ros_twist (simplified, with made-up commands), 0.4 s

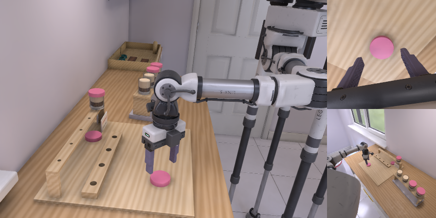R 793 97 71, 0 0 -100, -99 -15 0, 74. Base. Camera 1143 601 515, -51 -75 -42, -84 53 7

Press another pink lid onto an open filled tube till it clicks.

twist: {linear: {x: -0.002, y: -0.001, z: -0.035}, angular: {x: 0.00, y: 0.00, z: 0.00}}
gripper: {position: 0.074}
cmd_vel: {linear: {x: 0.000, y: 0.000}, angular: {z: 0.000}}
